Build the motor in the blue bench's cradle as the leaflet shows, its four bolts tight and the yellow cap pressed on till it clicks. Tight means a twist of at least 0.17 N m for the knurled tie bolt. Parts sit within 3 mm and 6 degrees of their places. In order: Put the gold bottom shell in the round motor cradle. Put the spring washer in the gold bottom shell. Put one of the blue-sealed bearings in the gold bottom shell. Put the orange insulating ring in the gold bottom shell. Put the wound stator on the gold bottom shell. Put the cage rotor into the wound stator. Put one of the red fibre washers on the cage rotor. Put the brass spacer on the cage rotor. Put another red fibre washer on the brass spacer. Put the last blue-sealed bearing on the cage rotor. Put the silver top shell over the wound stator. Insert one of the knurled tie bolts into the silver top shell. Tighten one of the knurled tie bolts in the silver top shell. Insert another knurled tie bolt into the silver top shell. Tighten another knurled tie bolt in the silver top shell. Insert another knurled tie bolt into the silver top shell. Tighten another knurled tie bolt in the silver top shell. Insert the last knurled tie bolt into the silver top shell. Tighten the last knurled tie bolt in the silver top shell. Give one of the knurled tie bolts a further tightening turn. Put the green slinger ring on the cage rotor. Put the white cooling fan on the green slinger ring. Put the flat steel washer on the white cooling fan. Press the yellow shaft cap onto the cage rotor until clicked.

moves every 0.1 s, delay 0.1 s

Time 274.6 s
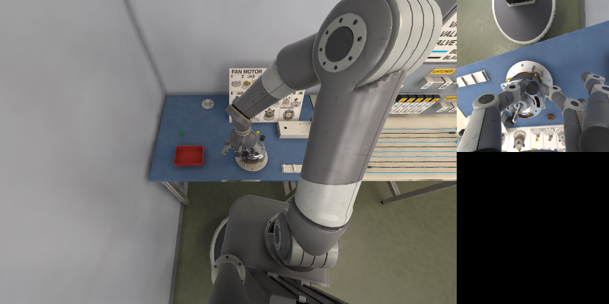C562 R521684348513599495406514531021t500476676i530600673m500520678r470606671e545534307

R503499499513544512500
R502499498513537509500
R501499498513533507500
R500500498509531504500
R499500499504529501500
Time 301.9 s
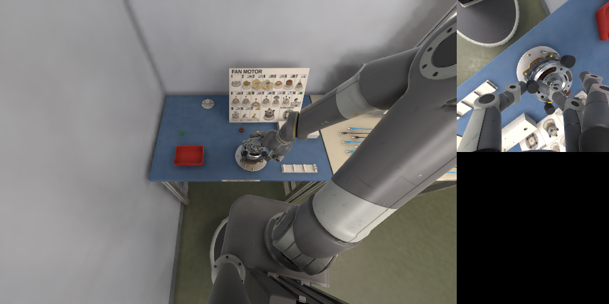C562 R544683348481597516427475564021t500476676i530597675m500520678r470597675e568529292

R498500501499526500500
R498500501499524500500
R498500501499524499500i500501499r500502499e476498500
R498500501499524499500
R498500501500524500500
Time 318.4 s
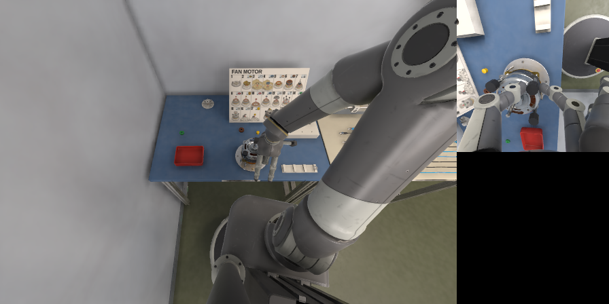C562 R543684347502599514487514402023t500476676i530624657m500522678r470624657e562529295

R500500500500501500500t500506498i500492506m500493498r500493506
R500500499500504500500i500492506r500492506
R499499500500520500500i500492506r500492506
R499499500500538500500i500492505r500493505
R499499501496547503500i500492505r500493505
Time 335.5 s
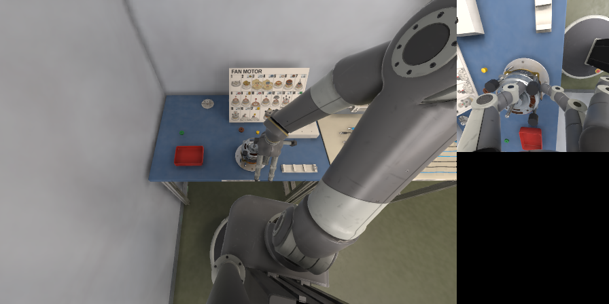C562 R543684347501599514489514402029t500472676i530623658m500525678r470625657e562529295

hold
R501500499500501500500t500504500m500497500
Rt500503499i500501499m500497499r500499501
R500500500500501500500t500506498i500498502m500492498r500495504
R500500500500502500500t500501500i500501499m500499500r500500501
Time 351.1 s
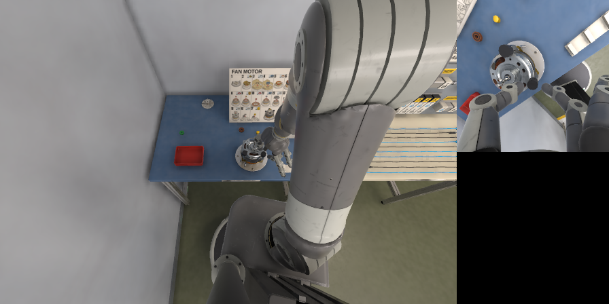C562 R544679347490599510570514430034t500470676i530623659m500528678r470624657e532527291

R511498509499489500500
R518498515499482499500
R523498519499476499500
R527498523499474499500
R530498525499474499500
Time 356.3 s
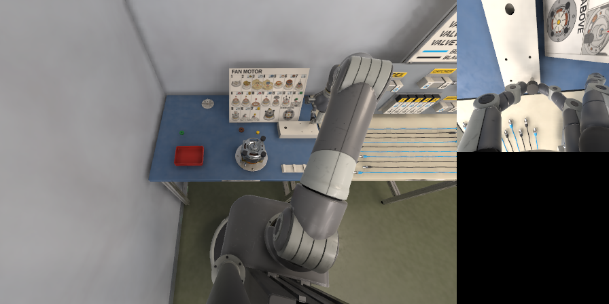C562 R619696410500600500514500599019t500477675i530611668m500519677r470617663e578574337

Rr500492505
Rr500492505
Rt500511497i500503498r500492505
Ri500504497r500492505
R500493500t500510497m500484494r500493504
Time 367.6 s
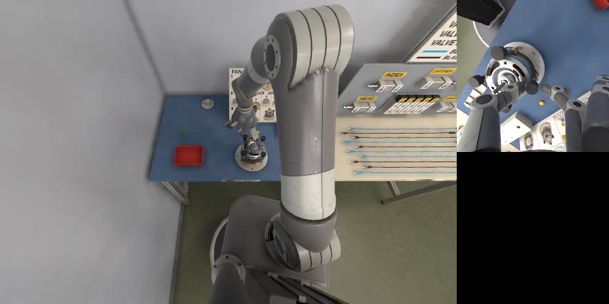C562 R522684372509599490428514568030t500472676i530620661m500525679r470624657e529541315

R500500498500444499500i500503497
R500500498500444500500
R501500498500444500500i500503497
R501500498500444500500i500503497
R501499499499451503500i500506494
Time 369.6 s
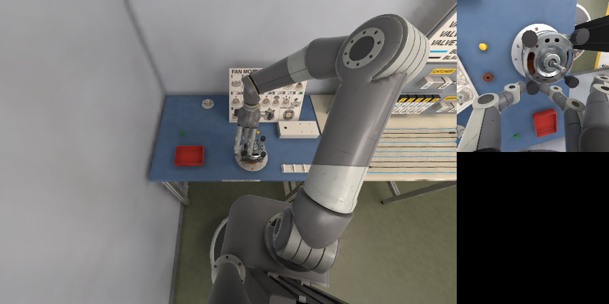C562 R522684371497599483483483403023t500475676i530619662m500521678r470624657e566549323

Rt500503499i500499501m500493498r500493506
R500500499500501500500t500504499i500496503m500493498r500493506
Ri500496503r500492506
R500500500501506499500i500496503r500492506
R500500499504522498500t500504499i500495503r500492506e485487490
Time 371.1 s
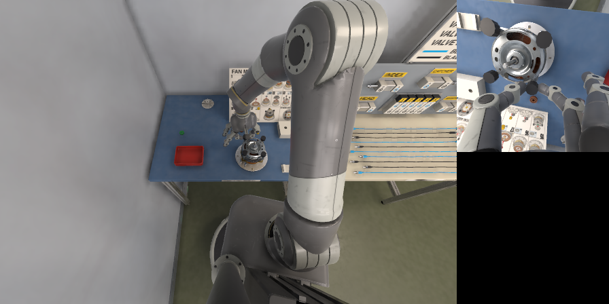C562 R521684371513599500401513502021t500475676i530601674m500519677r470601674e536538313

R501501502500556500500
R502501502500557500500
R502500502500557500500
R502501501499556500500e493503503
R503501501500556500500
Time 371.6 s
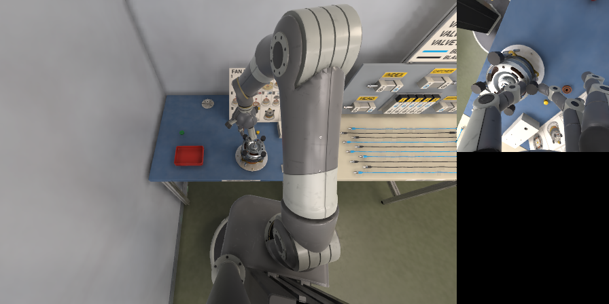C562 R522684372506599488456514589021t500475676i530601674m500519677r470601674e532541316

R503501500500556500500
R503500500500556500500
R503500499501556500500
R502500498502555499500
R501500498505544495500
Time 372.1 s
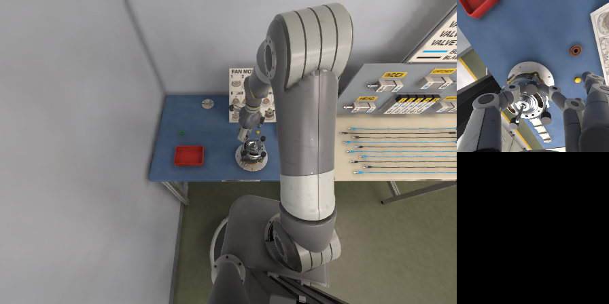C562 R523684372493599490558513581021t500475676i530601674m500519677r470601674e529541315

R499500498507529490500
R498499498508522487500t500506498i500499500m500496499r500499500
R498500498508521487500
R499500499506529488500
R499500500503542491500
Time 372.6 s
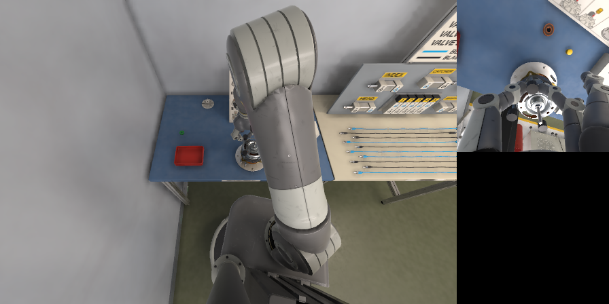C562 R522684371509600503592490537020t500476675i530600674m500520678r470600674e515539306

R500501501501552494500
R501501502500556497500
R501501501500557499500
R502501501499556500500
R502501501499556500500
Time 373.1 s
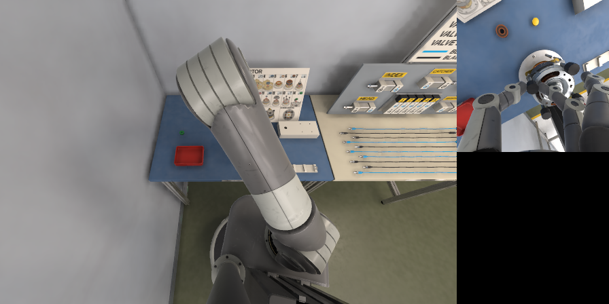C562 R522683371514599492585484451020t500476675i530600674m500520678r470600674e498548305

R502501501500557500500
R502501500500556500500
R502501499499556500500
R502501499499544501500
R501501499500521501500
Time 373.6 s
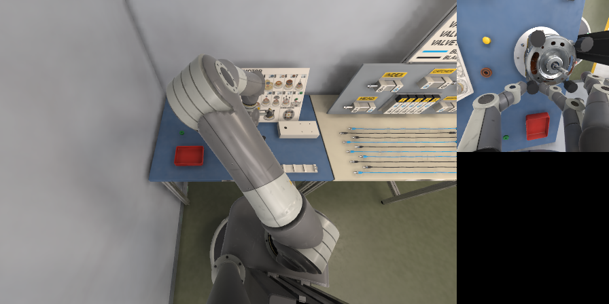C562 R522684371498599483489483402020t500477675i530600674m500520678r470600674e491557309

hold
hold
Rt500503499
R501501499499495500500t500501500m500498500
R500501499500475500500t500499500m500501500
R500501499500455500500t500498500m500502500
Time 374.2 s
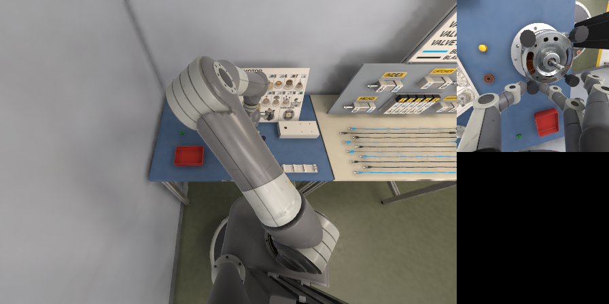C562 R522684371497599484482483403021t500476675i530600674m500520678r470600674e491558310

R499500499500445500500t500497500m500503500
R498499500500443500500
R498499499500443500500
R499500499500443500500
R500500499500443500500
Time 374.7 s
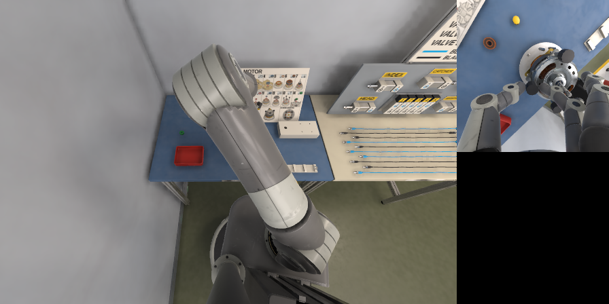C562 R522684371510599487562483424027t500473675i530600674m500523678r470600674e496551307

R500499500501444500500
R500499499501445502500
R501500499499447504500i500503498m500501500r500503498
R502500500497459508500i500513492r500514492e535488507
R502500501494473512500i500519489m500501500r500516490
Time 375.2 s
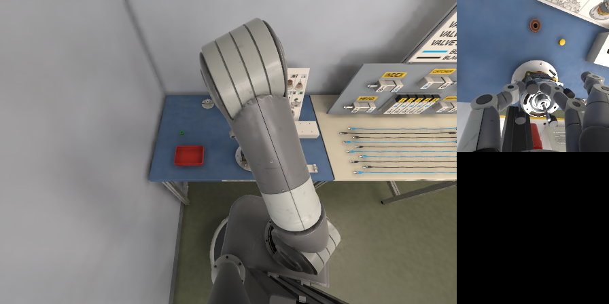C562 R522684371513599504595486529028t500473675i530600673m500524678r470600674e509541304

R502500502492479514500i500517489r500515490
R503500503492479514500i500511491r500512491
R502500502492469510500r500509493
R499500501494455505500i500505496
R498500501497447502500
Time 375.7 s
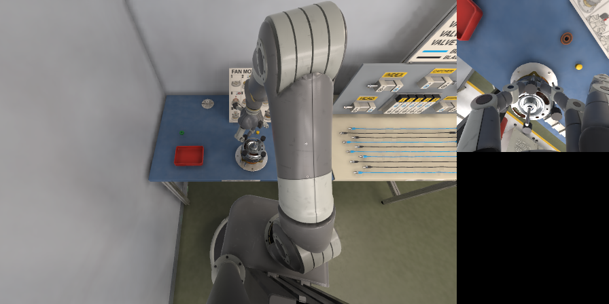C562 R523684371493599492567511574029t500473675i530618663m500525678r470622660e526540313

R498500501499445501500
R499500500499444501500i500504496r500501499
R498500499500444500500
R498500499500444500500i500503497e499498498
R498500499500444500500i500503497
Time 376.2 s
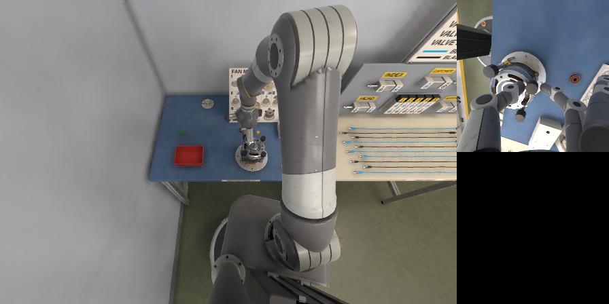C562 R522684372504599487468514594029t500473675i530621660m500525678r470624657e531542316

R499500499500444499500
R499500498501444499500
R499500497500444500500i500503497
R500499498500444500500
R501500499500444500500
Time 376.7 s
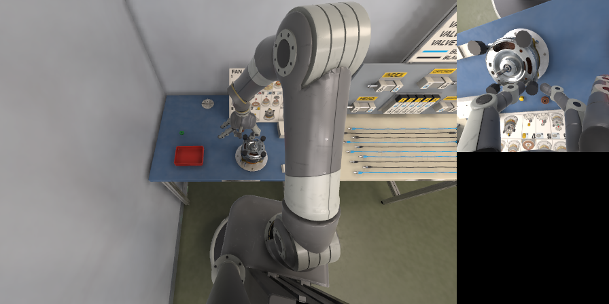C562 R521684371513599498402514515029t500473675i530620661m500525678r470624657e534539314

R501500498500445500500i500503497
R501499499498455504500
R502499500494469508500i500503497
R503500502490476510500i500503497
R503500502489478510500i500503497
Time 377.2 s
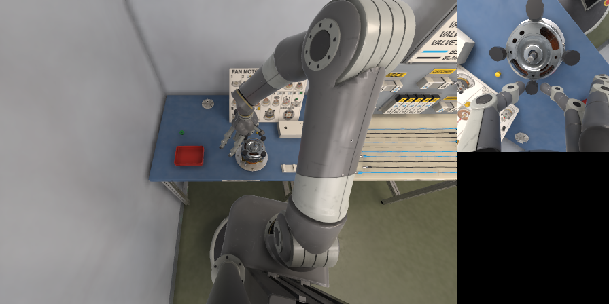C562 R522684371506600504427507432029t500473675i530618663m500525678r470624657e546537313

R501500502489473509500i500503497
R500500501490463506500i500504496e532521519
R500500501492462504500e533524519
R501500501496478502500i500506495
R501500501
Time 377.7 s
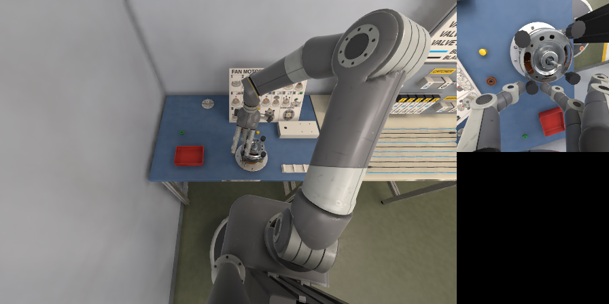C562 R522684371497599485478484404029t500473675i530615665m500525678r470624657e564547322

hold
Ri500505496
Rt500504501i500507494m500495500
hold
R500500499500501500500t500504500
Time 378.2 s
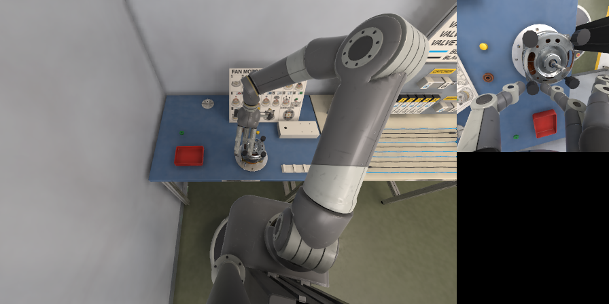C562 R522684371497599484484483403029t500473675i530619662m500525678r470624657e565548323

Rt500503499i500501499m500495498r500499501
R500500500500501500500t500505498i500496503m500492497r500493506
R500500500500502500500i500492506
Ri500492506r500492506
Rt500505499i500492506r500492506
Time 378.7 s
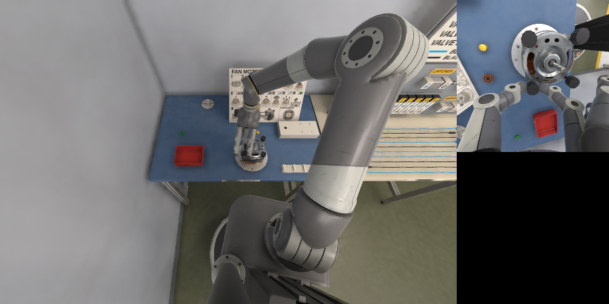C562 R522684371497599484481483403021t500476676i530620661m500520678r470620661e565548323

R500499499501507500500i500492506r500492506
R499500498504524498500i500492505r500492505e483486489
R499500498507537496500i500492505r500492505e467477482
R499499498510535494500i500492505m500493498r500494504
R498500499511527492500t500505498i500492504r500494504
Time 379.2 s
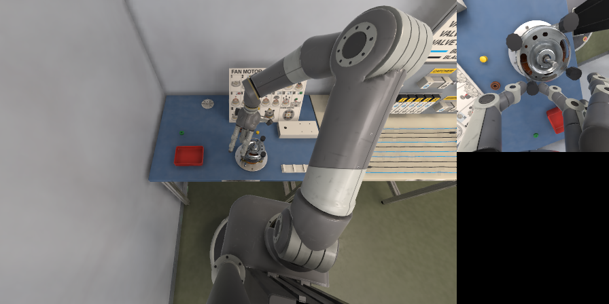C562 R522684371495599489458488410020t500476676i530609669m500520678r470609669e558543318

R498500499511523490500
R498500499510524490500t500506498r500498501
R498500500506536492500
R499500502502549496500
R500500503500555499500
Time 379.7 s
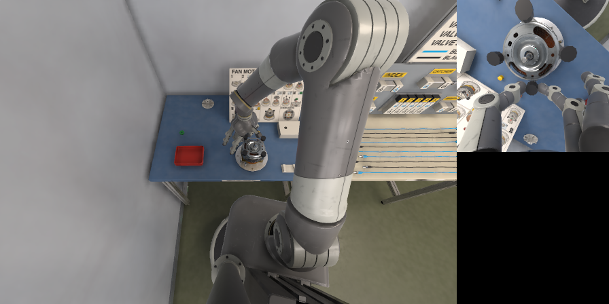C562 R522684371511599506413513453020t500475676i530600673m500519677r470602673e540537312

R501500503500556500500
R501500502500557499500e485507506
R501501502499557499500m500494499r500499500
R502501502499556500500
R503500502500556500500
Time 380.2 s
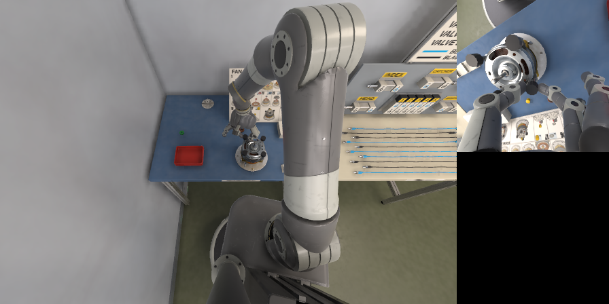C562 R522684371512599492417514555020t500476676i530600673m500519677r470602673e532540315

R503500501500556500500r500499501
R503501501500557500500
R503501500500557500500
R503500500500556500500t500505498i500502500m500495499r500500499
R502500499501556500500i500503499m500496499r500502498
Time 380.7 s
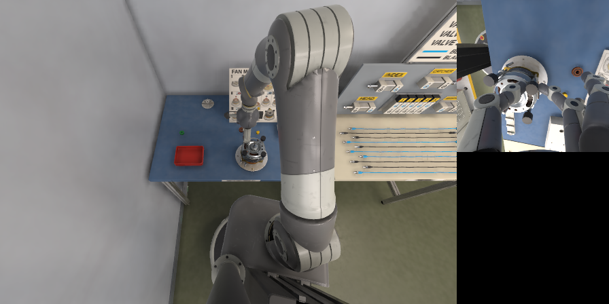C562 R522684372499599486510514599020t500475676i530600673m500519678r470601674e530542316

R502500498502554499500i500503498r500504498e488495491
R501500498505542495500i500503498r500504498
R499500498507528490500t500506498i500502499m500495499
R498499498508522487500i500500501r500499500
R499500498508521486500i500498502m500494498r500498501
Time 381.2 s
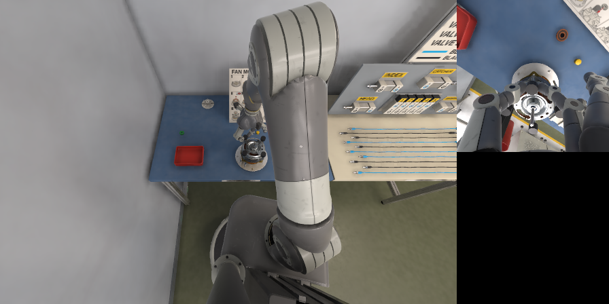C562 R522684371498600497582503556021t500476676i530604671m500520678r470604672e521539310

R499500499506530488500i500497502r500497501
R499500500503544491500i500499500r500499501
R500501501500553495500
R501501502499556498500t500504499i500502499m500495498r500502499
R502501501500556499500i500502499r500502499
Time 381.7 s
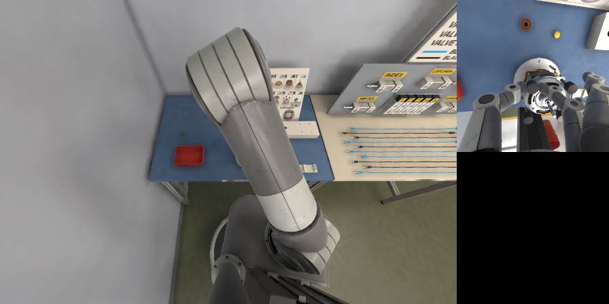C562 R522684371516599498598484489020t500476676i530602673m500520679r470602673e501545304

R502501501500556499500i500502499m500494498
R502501501499557500500
R502501500499557500500t500505499i500499500m500493498r500499500
R502501500500556500500i500498501r500498501
R502501499500556500500
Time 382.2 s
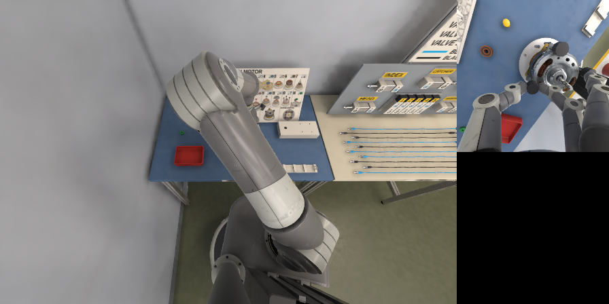C562 R522684371508599485546483413021t500476676i530605672m500520679r470604672e491555308

R502501499499542501500t500504499m500494498
R501501499499518501500t500503499i500501499r500501499
R501501499i500504498m500495498r500504498
R501501499500500500500t500502499i500506497m500496498r500506497
Ri500506496r500506496
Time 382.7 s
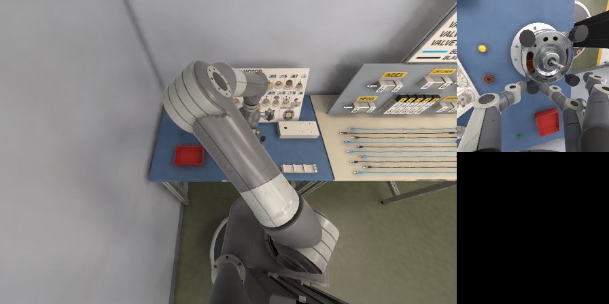C562 R522684371496599484479483404021t500476676i530604672m500520679r470604672e488560310

Rm500495498
Rt500501500i500500499m500497500r500501500
R501500499500499500500t500500501i500498502m500500501r500498502
R500500499500484500500t500498500m500502500
R500501499499462500500t500497500m500503500
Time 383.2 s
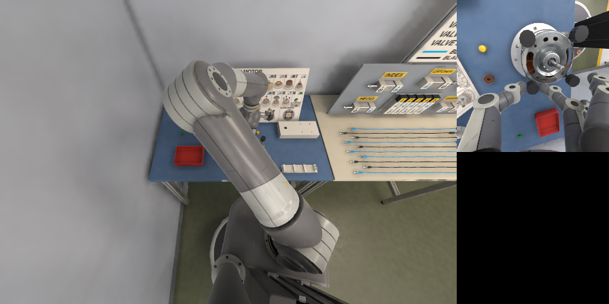C562 R522684371497599484479484404022t500476676i530609669m500521679r470610669e488559310

R499500500500448500500t500497500m500504500
R498500500500444500500m500503500
R498499500500444500500
R499499500500444500500t500501500i500508495m500501500r500507495
R500500499500444500500i500512491r500512491
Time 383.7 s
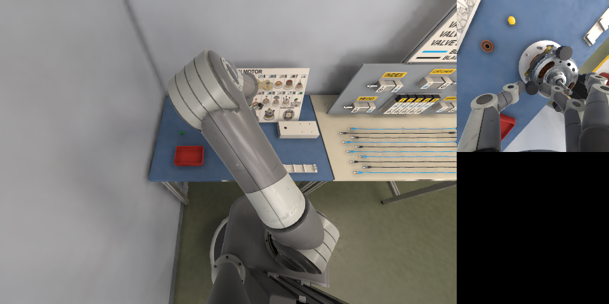C562 R522684371511599487565483426029t500472676i530607670m500525679r470607670e493553307

R500500498500444500500t500501500r500513490
R500500499501444501500i500505496m500500499r500510492
R501500499500445503500t500499500
R502499500498455507500r500504497
R502500501495468511500i500505496e539490512
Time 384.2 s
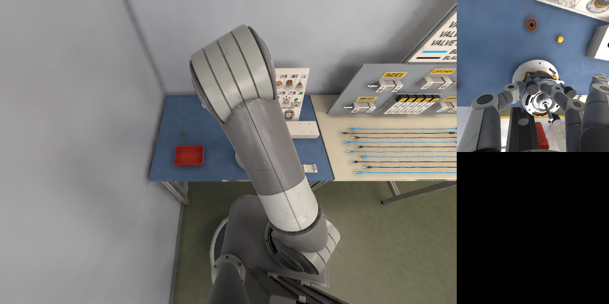C562 R522684371515599503596485522028t500473676i530617664m500525678r470622659e505542304

R503500502493477513500i500505496r500501499
R502500502492480514500i500505495
R501500502492474512500t500501500r500501499
R500500502493461508500
R499500501496450504500r500504496
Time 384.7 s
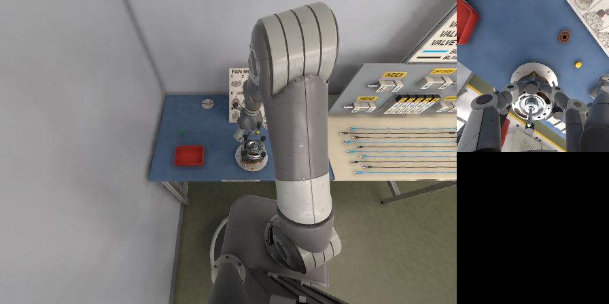C562 R522684372494600493571509569029t500472676i530623658m500525678r470622660e524540312

R498500500498445501500r500503497
R499500500499444500500
R498500500500444500500
R498500500500444500500
R498500499500444500500
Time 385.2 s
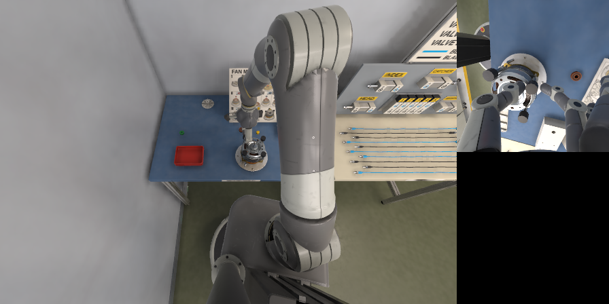C562 R522684372503599487477514596029t500473676i530624657m500525678r470622659e530542316

R499500498500444500500
R499500498500444499500e501495494
R499500498501444499500
R499500498500444500500
R501499498500444500500
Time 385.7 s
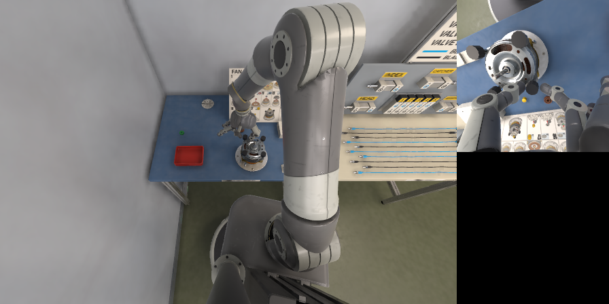C562 R521684371513599497404514524029t500473676i530625657m500525678r470622659e532540314

R502500498500444500500
R501500498499450502500
R501499499495464506500
R502499501492474509500
R503500503490478511500
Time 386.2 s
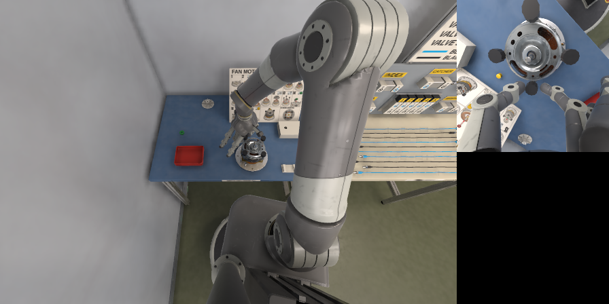C562 R522684370509599506422511439029t500473676i530625657m500525678r470622659e543537313

R502500502489476510500
R501500501489467507500
R500500501490460505500e534524521
R500500502494471503500e528520516
R501500502498489501500
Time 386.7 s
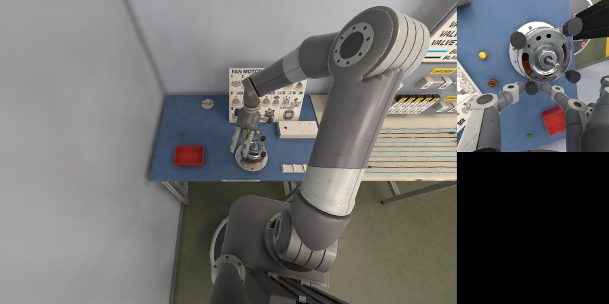C562 R522684371496599485474485405029t500473676i530625657m500525678r470622659e562546321

hold
R499500499
Rt500503500m500498500r500502498
Rt500505500m500496500
Rm500496500
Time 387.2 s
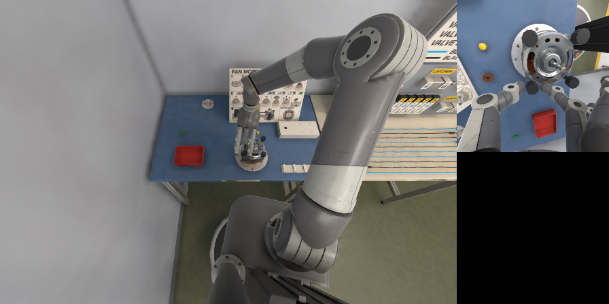C562 R522684371497599483483483403028t500473676i530625657m500525678r470622659e565548323

R500500500500501500500t500502499i500499501m500497499
R500500499t500504498i500495504m500495498r500499501
R500500499500501500500t500504498i500493506r500495504
R500500499500501500500t500506498i500492506m500494498r500494505
R500499500500501500500i500492506m500495499r500494505
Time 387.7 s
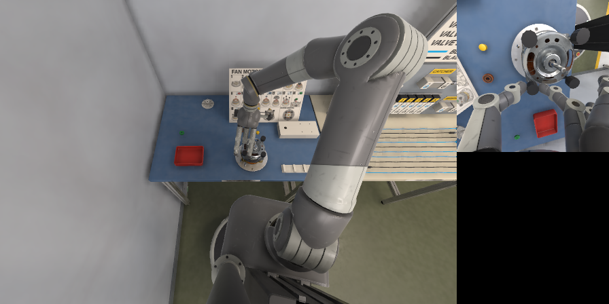C562 R522684371497599483482483403022t500476676i530622659m500521677r470620661e565548323

R500499500500503500500i500492506r500494504
R500500499503516499500i500492505r500496503e491491492
R499500498507534497500i500492505r500497502e472479483
R499499497509537495500i500492505m500494498r500496503
R498499498510530493500r500498501e464481482
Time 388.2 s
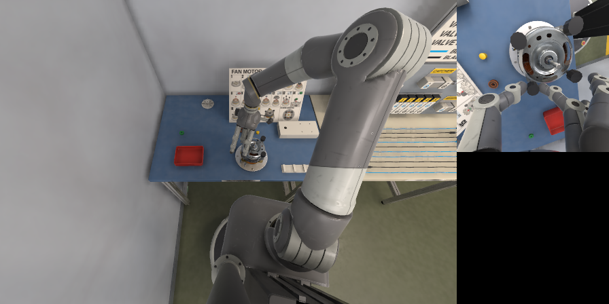C562 R522684371495599487464486408021t500477675i530609668m500521677r470612667e559544319

R498500498511524491500i500494503m500495499
R497500498511522489500
R497500499508529491500i500497502r500497502
R498500501503542495500
R499500502501552498500
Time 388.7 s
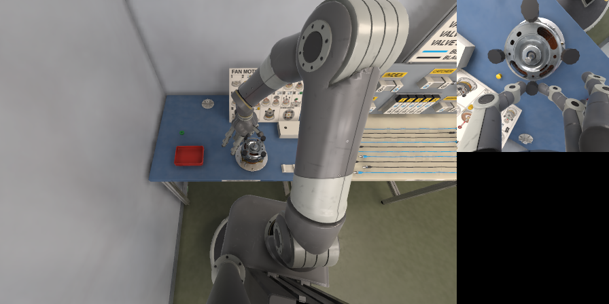C562 R522684371510599506417512446021t500475676i530601673m500519677r470609669e540537312

R500500503500556499500
R500500503500557499500
R501500503500557499500
R502500502499556500500
R502500502499556500500
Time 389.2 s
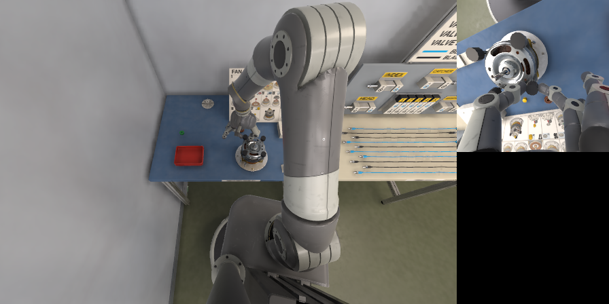C562 R522684371512599494412514546021t500476676i530600674m500520677r470606671e531540314

R502500502500556500500
R503500501500556500500
R503500501500556500500
R503501500500556500500
R503500500500556500500
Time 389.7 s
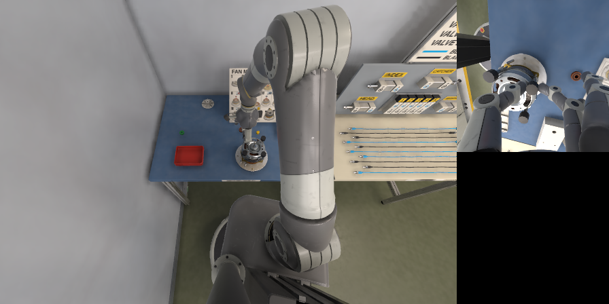C562 R522684372500599486499514599021t500476676i530600674m500520677r470606671e529542316

R503500499501557500500
R502500498504549497500e484494488
R501499498507535492500
R499499498508525488500
R499500498508521487500
